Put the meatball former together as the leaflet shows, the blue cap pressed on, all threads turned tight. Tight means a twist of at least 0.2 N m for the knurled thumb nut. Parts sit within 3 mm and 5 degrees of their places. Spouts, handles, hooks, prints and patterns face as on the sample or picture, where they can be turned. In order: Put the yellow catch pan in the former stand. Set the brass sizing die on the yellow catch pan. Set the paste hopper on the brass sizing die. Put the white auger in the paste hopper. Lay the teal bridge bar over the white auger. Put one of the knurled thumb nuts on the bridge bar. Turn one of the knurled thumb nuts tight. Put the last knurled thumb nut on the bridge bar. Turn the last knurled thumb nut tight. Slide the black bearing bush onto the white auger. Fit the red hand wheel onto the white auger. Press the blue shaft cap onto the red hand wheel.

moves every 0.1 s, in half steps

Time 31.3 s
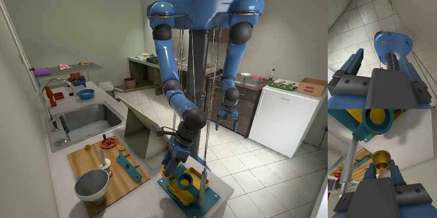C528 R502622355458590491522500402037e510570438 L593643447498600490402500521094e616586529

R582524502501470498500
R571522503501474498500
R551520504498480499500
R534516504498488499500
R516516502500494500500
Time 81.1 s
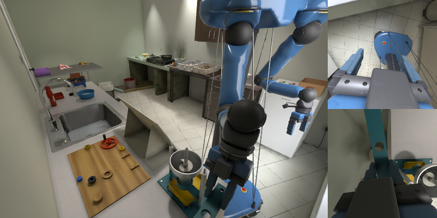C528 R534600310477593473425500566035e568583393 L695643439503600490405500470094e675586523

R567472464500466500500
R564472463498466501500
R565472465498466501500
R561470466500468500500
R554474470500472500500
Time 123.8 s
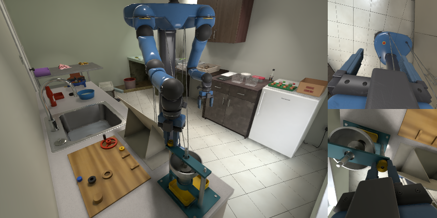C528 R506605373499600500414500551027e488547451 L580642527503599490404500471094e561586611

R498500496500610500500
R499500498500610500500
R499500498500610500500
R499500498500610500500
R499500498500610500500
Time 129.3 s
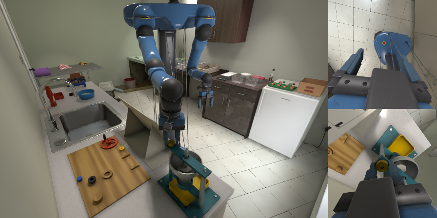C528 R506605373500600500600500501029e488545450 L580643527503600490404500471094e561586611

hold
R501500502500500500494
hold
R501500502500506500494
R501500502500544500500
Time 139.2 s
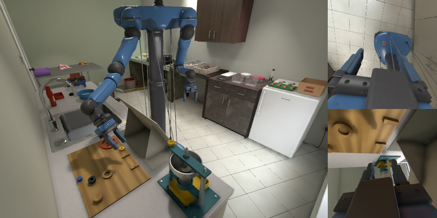C528 R444627399560575473542499591046e425556488 L553642561503599490404500471094e534586644

B471488501
B480492501
B491496500
hold
hold
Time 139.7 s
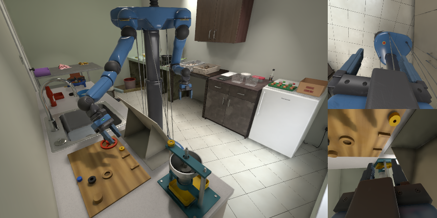C528 R438626407560575472542499591046e419556496 L546642569503599490404500470094e527586652

hold
hold
hold
R488502512499502498500 B500500500
R484514517498506496500
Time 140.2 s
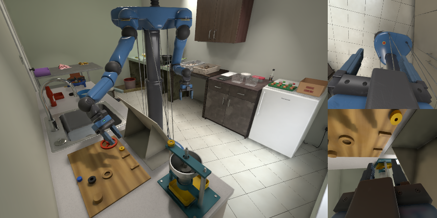C528 R438627406560575472543499590046e419557496 L547642568503599490405500470094e528586651

R481526525497510495500
R479534535494514492500
R481540547493516490500
R484542559493516490500
R491538555494512492500
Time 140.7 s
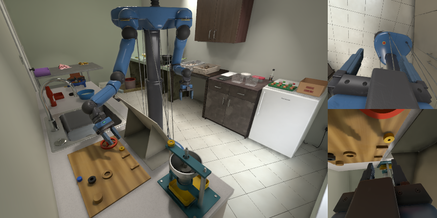C528 R433637417561569461554500584046e419578515 L547643567503600490405500470094e528586651

R499536545495510494500
R505528529496508497500
R506522517499504498500
R503512505
hold
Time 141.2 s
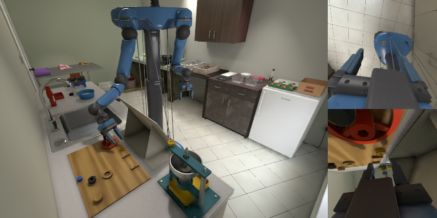C528 R433643425561566456559500581046e421586525 L547643568503600490405500470094e528586651

hold
hold
R505510497
R514524491
R519534484
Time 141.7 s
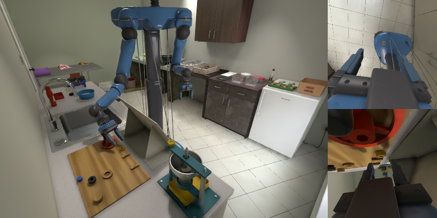C528 R434646424561566456559500581046e421584523 L547642568503599490405500470094e528586651

R520538482
R516534488
R512524492500502500500
hold
hold
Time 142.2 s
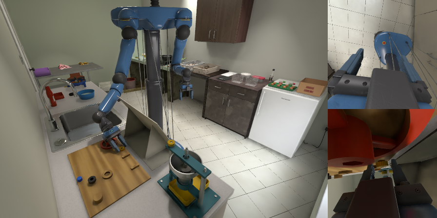C528 R438654421561566455559500581046e421580516 L547643568503600490405500470094e528586651

R500500500
R500500500500500500494
hold
R500500500501500502494
hold
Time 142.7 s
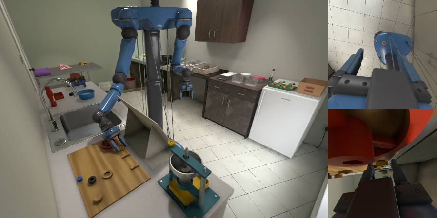C528 R438654421561566456559500581040e421580516 L547643568503600490405500470094e528586651

R500500500500500500494
hold
R498498501500500500494
R500500500500500500494
R500500500
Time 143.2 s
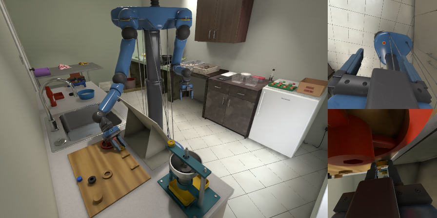C528 R438654421561566456559500581029e421580516 L547643568503599490405500470094e528586651

R500500500500500500494
hold
R500500500500500500494
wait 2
R500488500
R500476500500498500500
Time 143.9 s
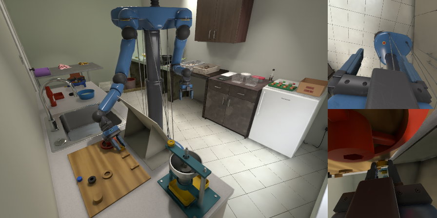C528 R438652420561566456559500581029e421580517 L547643568503600490405500470094e528586651

R497474504501492502500
R493476508504486503500
R488474512504478503500
R486474518503470505500
R484474521503466507500
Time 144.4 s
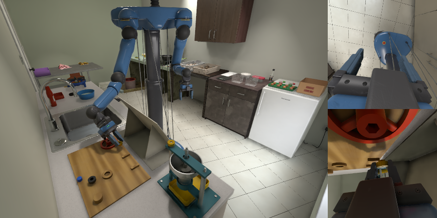C528 R435645424565569470542500591029e419578514 L547643568503599490405500470094e528586651

R480474523503464507500
R480476527503464507500
R479476530502464508500
R479478530502464508500
R476480529501464506500
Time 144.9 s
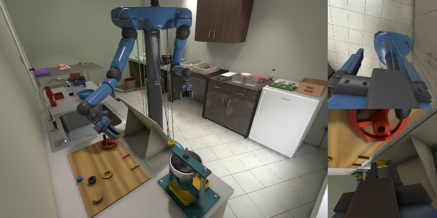C528 R430639431566575494509500600029e415570507 L547643568503599490405500470094e528586651

R474482530501464506500
R475482532501464506500
R477484531499464507500
R477486531499464507500
R478488528498464505500
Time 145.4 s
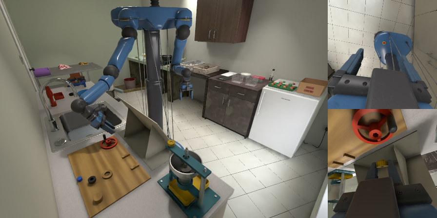C528 R423635440560579515474501597029e412564503 L547643568503600490405500470094e528586651

R479492530500464504500
R480494527498464505500
R482494527498464505500
R484496526497464504500
R483498524497462504500
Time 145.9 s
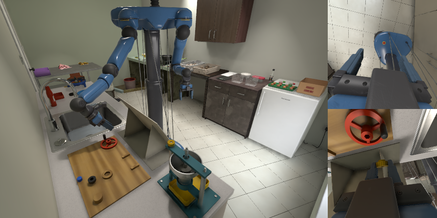C528 R417634447548581533443501582029e412561500 L547643568503600490405500470094e528586651

R484498521499462503500
R485498520499464503500
R488500517497464504500
R490502516497464504500
R491500513498464501500
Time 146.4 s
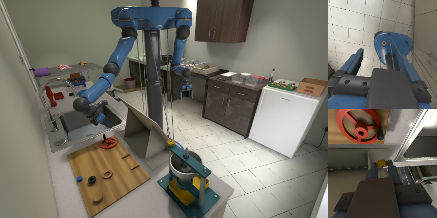C528 R414634452532583545418501557029e415559498 L547643568503600490405500470094e528586651

R492502511498464501500
R492500506498464501500
R494500505498464501500
R496498502498464501500
R500498500498462501500
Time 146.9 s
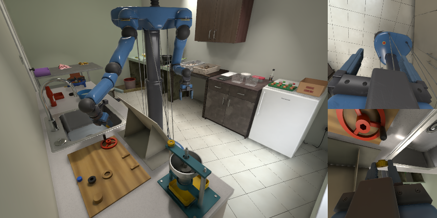C528 R412634453514584552403501525029e419558497 L547643568503600490405500470094e528586651

R500494496498464501500
R502494495498464501500
R505490491500464500500
R507490488500464500500
R510486484500464500500
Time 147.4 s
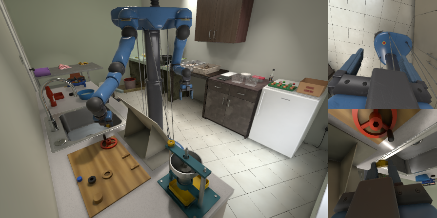C528 R413632451495585553401501490029e425557495 L547643568503599490405500470094e528586651

R512486483500464500500
R515482480500464500500
R517478476500462500500
R521472474500462500500
R525470473500464500500
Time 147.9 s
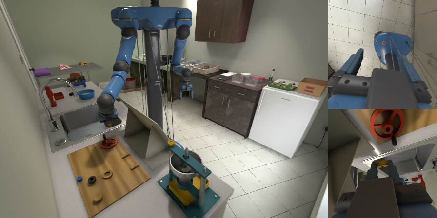C528 R418626444477585548410501456029e433556493 L547643568503600490405500470094e528586651

R528468471501464502500
R529462468503464501500
R535458466503464501500
R538456464501464502500
R542454467501466502500
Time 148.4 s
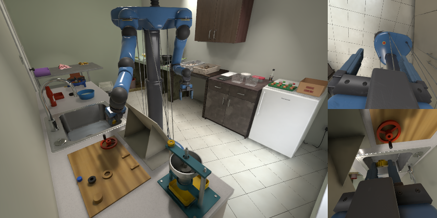C528 R427615435461583539431501428029e442550490 L547643568503600490405500470094e528586651

R545450465501466502500
R548448466501464502500
R551446467501466502500
R555442467502466504500
R558440468502466504500
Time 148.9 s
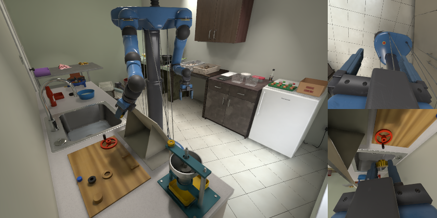C528 R441600425448582524459501409029e453542489 L547643568503600490405500470094e528586651

R559440470502466504500
R562436472501468502500
R564436476501468502500
R563436479502470504500
R558442481502474504500
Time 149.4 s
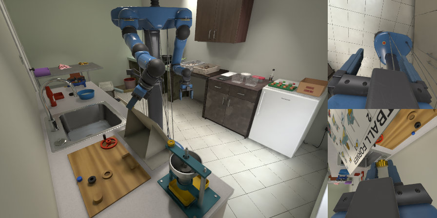C528 R459583418441580509488502401029e465531488 L547643568503600490405500470094e528586651

R549450486499478503500
R536464492498484501500
R522478496500490500500
R510488497500494500500
hold
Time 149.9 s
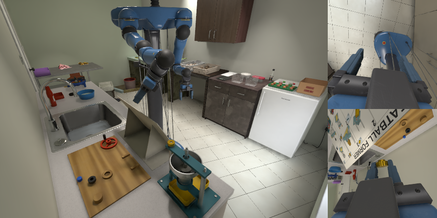C528 R466576416440580501499501400029e470527489 L547643568503599490405500470094e528586651

hold
hold
hold
B502501500
B505502500
B509503500
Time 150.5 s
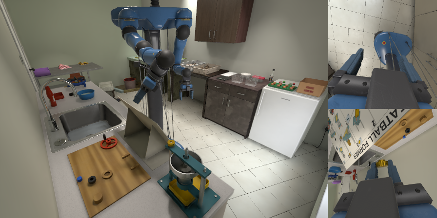C528 R466575416440580501499501400029e471527489 L548642567503599490405500470094e528586651

B512505500
B515506500
B519507500
B522509500
B524510500
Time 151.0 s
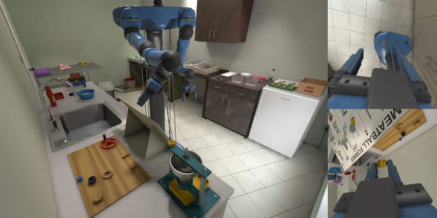C528 R472576408440580501499501400029e477527481 L554642559503599490405500470094e534586643

B527511500
B529511500
B531512499
B533513499
B535514500
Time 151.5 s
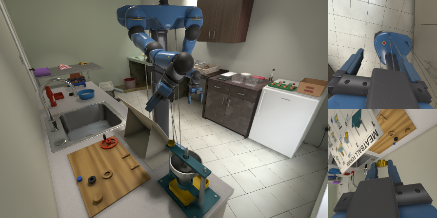C528 R483576394440580501499501400029e488527467 L565642545503599490404500471094e546586629

B536514500
B536514500
B536514500
B537515500
B537515500
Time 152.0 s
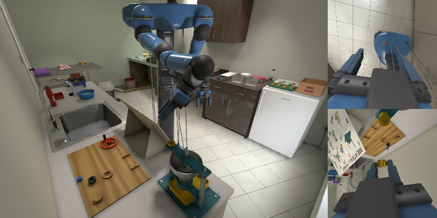C528 R497576377440580501499501400029e502527450 L579643528503600490404500470094e559586612

B536514500
B535514500
B535514500
B533513500
B531512500
